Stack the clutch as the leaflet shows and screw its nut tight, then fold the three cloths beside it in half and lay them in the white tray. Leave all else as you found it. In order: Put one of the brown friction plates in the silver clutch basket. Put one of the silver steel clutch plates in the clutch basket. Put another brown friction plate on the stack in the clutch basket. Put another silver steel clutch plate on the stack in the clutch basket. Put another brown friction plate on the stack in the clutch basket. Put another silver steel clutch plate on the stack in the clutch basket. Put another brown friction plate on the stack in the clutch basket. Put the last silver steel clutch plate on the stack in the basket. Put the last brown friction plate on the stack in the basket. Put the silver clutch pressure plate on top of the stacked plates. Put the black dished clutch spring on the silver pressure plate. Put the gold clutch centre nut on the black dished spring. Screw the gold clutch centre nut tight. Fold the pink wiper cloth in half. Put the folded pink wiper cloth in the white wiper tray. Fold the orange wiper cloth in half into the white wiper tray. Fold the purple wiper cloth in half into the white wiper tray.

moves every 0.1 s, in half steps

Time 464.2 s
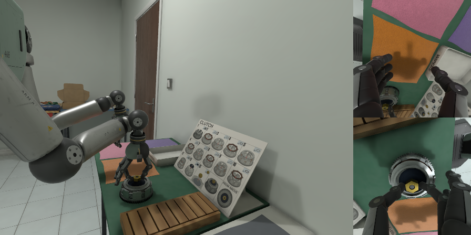C511 R460597414500600501407501464030t500476646i523578645m500523647r477579645e430548341 L432583480518598509571480567086t500552645i523450646m500449646r477449647e356558421

Rt500498499i500513493m500501499r500512493
Rt500500499i500518489r500514492
Ri500519488r500515491
Rt500501500i500513491r500513491
Ri500508494r500510492
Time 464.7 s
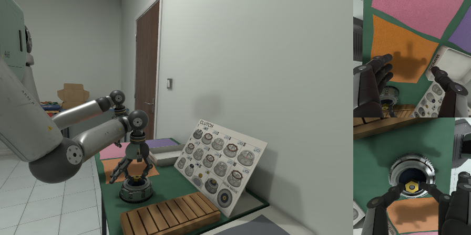C511 R460597414500600501407501464032t500474645i523598633m500524646r477595636e430548341 L432583480518598509571480567086t500552645i523450646m500449646r477449647e356558421

Ri500504497r500507494
hold
R500498498500496500500
R500498498500480500500i500502498
R498498498500464500500r500501499
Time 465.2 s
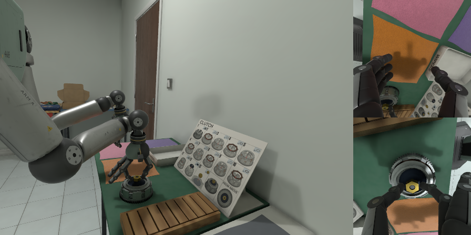C511 R460597414500600501409500458032t500474645i523601631m500524646r477602630e430548341 L432583480518598509571480567086t500552645i523450646m500449646r477449647e356558421

R498498498500456500500
R498498498500454500500i500503497
R498498498502454500500
R500498498502454500500
R500500498500454500500
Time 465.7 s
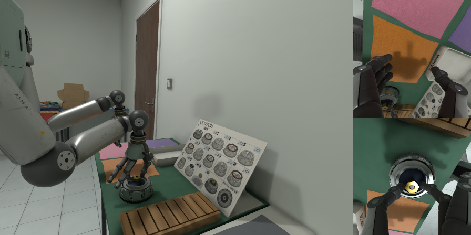C511 R460597414499600501435501424032t500474645i523601631m500524646r477602629e426550340 L432583480518598509571480567086t500552645i523450646m500449646r477449647e356558421

R498500498500456498500
R498498498500456498500
R500498498500456500500
R498498498500456500500
R498498498500458500500
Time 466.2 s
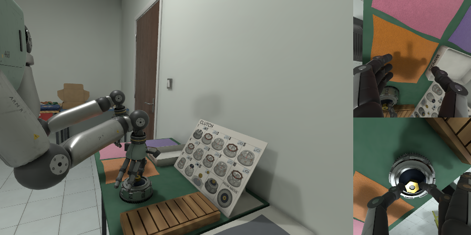C511 R460597414499600500473500404032t500474645i523601631m500524646r477602629e424552339 L432583480518598509571480567086t500552645i523450646m500449646r477449647e356558421

R500498498500474500500
hold
hold
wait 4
Rt500504500i500502498m500497500
Rt500505500m500496500
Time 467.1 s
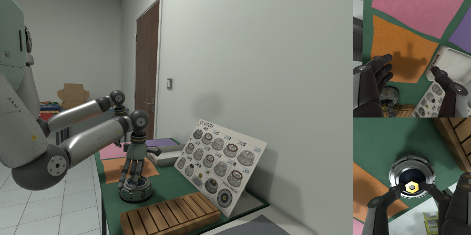C511 R460597414499600500485500401029t500476645i523600631m500523646r477602629e423552339 L432583480518598509571480567086t500552645i523450646m500449646r477449647e356558421

Rt500505500m500496500
Rt500505500m500496500
Rt500501500m500496500
Rt500503499i500502498m500497499r500499501
Rt500506497i500499500m500492497r500495504
Rt500507498i500496503m500491497r500494505
Rt500508498i500494505m500490497r500494505
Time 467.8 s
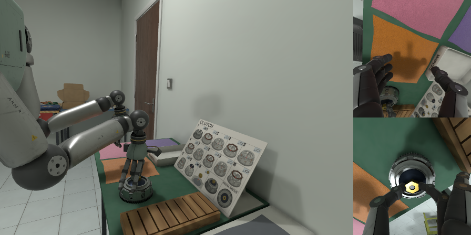C511 R461597414499600500484500401023t500479645i523595636m500520646r477598633e423552339 L432583480518598509571480567086t500552645i523450646m500449646r477449647e356558421

R498498498i500495504r500494505
Ri500497502r500494505
Ri500497502r500493505
Rr500493504
Ri500497502r500493504
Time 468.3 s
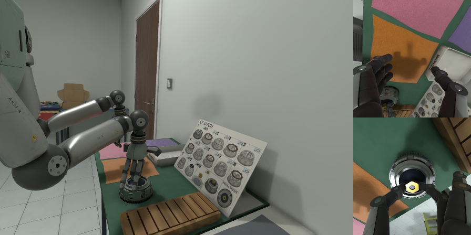C511 R460597414499600500484500401022t500480645i523590640m500520646r477588640e423552339 L432583480518598509571480567086t500552645i523450646m500449646r477449647e356558421

Rr500493504
Rr500493504
hold
hold
R498498498500514500500r500497501
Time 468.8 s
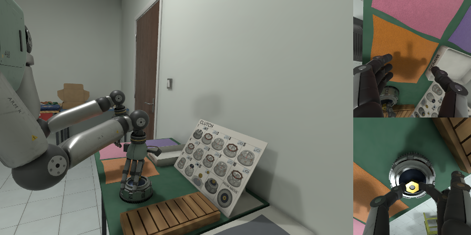C511 R460597414499600500483500401022t500480645i523587641m500520646r477581644e423552339 L432583480518598509571480567086t500552645i523450646m500449646r477449647e356558421

R498498498500538500500
R498498498500556500500
R500498498500560500500r500498501
R500498496502560500500
R498498498500560500500
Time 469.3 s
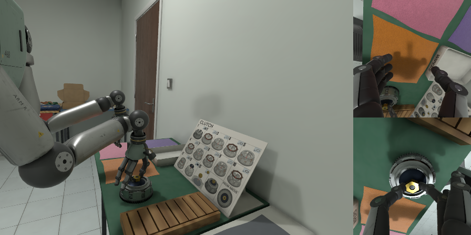C511 R460597414500600501436501423022t500479645i523587641m500520646r477578645e426551340 L432583480518598509571480567086t500552645i523450646m500449646r477449647e356558421

R498498498500562500500
R500498498500562500500
R500498498500560500500
R498498498500546500500
R498498498500522500500
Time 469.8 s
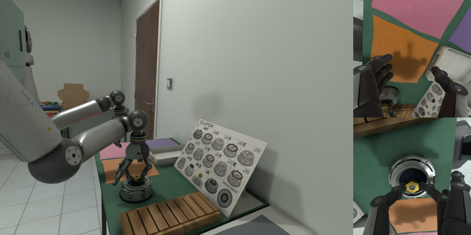C511 R460597414500600501407501464022t500480645i523587641m500520646r477577645e430548341 L432583480518598509571480567086t500552645i523450646m500449646r477449647e356558421

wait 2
R498498498500500500500t500505498m500493498
Rt500502499m500497499
Rt500499500m500501500
hold
Rt500499500m500501500
Rt500499500m500501500
Rt500497500m500503500
Rt500496500m500503500
Rt500497500i500501499m500502500r500502499
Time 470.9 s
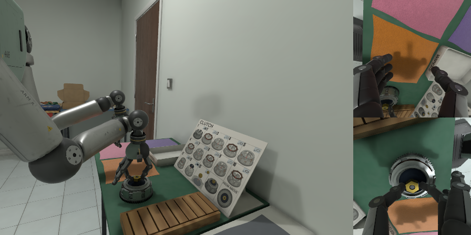C511 R460597414500600501406500465030t500476645i523587641m500523647r477577645e430548341 L432583480518598509571480567086t500552645i523450646m500449646r477449647e356558421

Ri500508494r500513493
Ri500511491r500514492
Ri500510492r500514492
Ri500509493r500513491
Rr500511492
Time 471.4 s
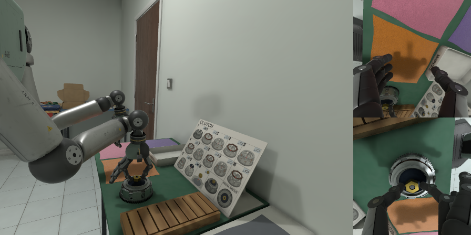C511 R460597414500600501406500465032t500474645i523598633m500524647r477594636e430548341 L432583480518598509571480567086t500552645i523450646m500449646r477449647e356558421

Ri500504497r500509493
hold
R500498498500496500500i500501499
R500498498500480500500
R498498498500464500500
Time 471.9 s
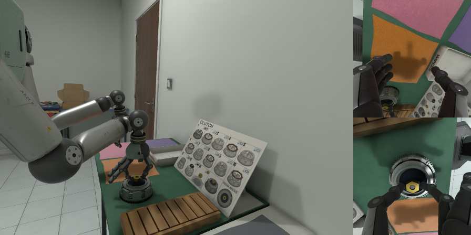C511 R461597414500600501409500459032t500474645i523602629m500524647r477603629e430549341 L432583480518598509571480567086t500552645i523450646m500449646r477449647e356558421

R498498498500456500500
R498498498500454500500
R498498498502454500500
R498498498502456500500
R498500498500454500500
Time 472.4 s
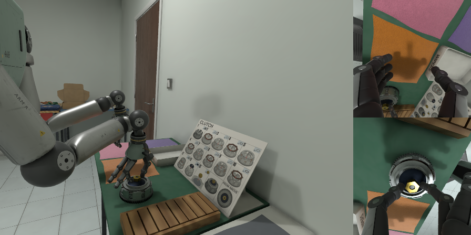C511 R460597414499600501434500424032t500474645i523602629m500524647r477603629e426550340 L432583480518598509571480567086t500552645i523450646m500449646r477449647e356558421

R498500498500454498500
R500498498500456498500
R500498498500454500500
R498498498500454500500
R498498498500458500500
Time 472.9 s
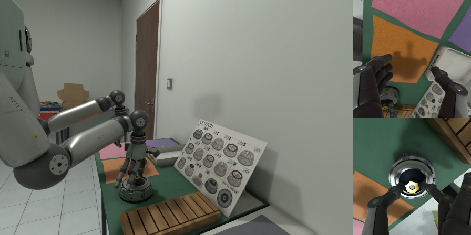C511 R460597414499600500474500404032t500474645i523602629m500524647r477603629e423552339 L432583480518598509571480567086t500552645i523450646m500449646r477449647e356558421

R498498498500476500500
hold
hold
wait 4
Rt500505500m500496500
Rt500506499m500495500
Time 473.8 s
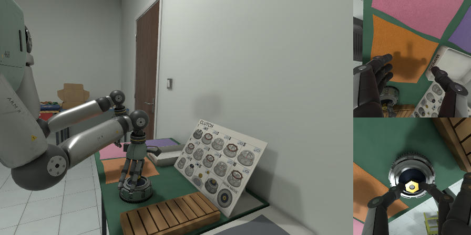C511 R460597414499600500484500401031t500475645i523602629m500524647r477603629e423552339 L432583480518598509571480567086t500552645i523450646m500449646r477449647e356558421

Rt500506500m500495500
Rt500506500m500495500
Rt500502499m500497499
Rt500505498i500497503m500492497r500498502
R500500496t500507497i500494505m500490496r500494505
Rr500492506
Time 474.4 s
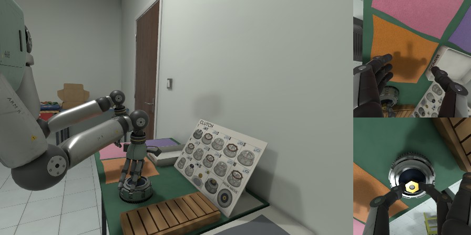C511 R460597414499600500484500401023t500479645i523601631m500519646r477601631e423552339 L432583480518598509571480567086t500552645i523450646m500449646r477449647e356558421

Rt500508498i500494505m500490497r500493506
R500498498i500494505r500494505
Ri500493505r500493505
Ri500493505
hold
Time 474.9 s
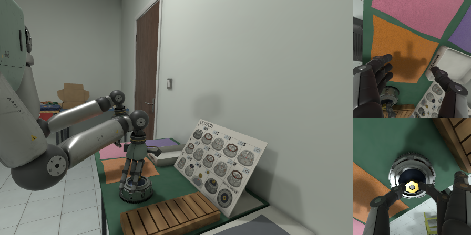C511 R460597414499600500484500401022t500479645i523591639m500519646r477590639e423552339 L432583480518598509571480567086t500552645i523450646m500449646r477449647e356558421

Ri500495503r500496502
Rr500496502
Rr500495503
Ri500497502r500495503
R500498498500506500500
R500498498500522500500
